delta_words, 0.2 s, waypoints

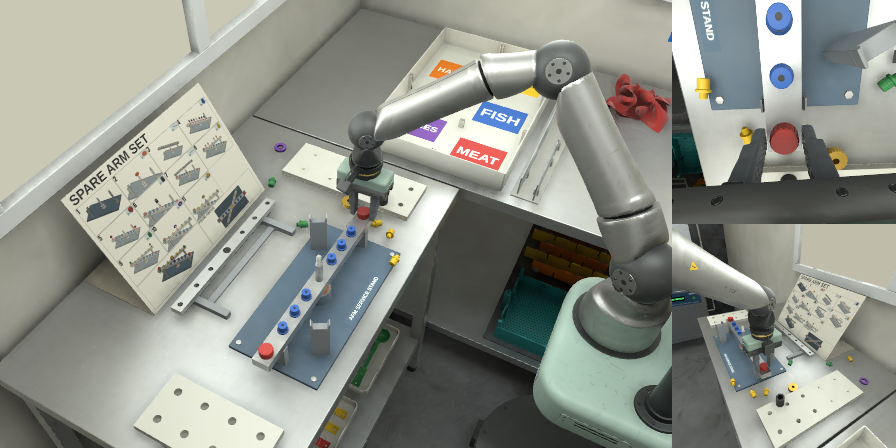R 64 1011 984, 0 100 0, -90 0 43, 34. Camera 1089, 0 73 68, 100 0 0

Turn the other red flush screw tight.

R down 1 away 1 ccw 26
